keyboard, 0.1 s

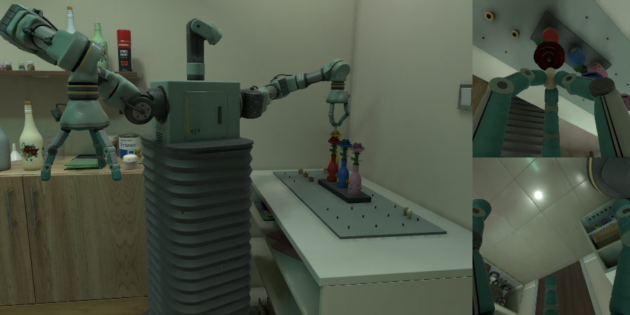R -315 171 750, 0 100 0, 85 0 52, 142, tips 0 -82 147, 71 41 147, -71 41 147. L 451 145 1621, 0 100 0, 96 0 -26, 12, tips 0 13 146, 13 -8 146, -12 -7 146. Base. Camera 451, 0 19 98, 100 -1 0

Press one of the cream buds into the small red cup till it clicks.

L> d1 x12
